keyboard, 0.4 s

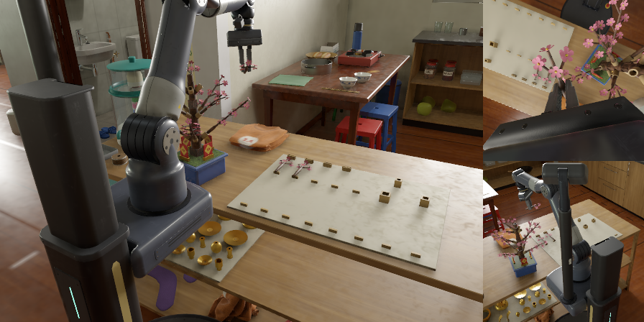R 7 292 1285, 4 97 -22, -99 1 -13, 10. Base. Camera 1449, -1 44 90, 100 3 0

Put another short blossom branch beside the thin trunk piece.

> a44 r23 w14 k4 q36 l3 x10
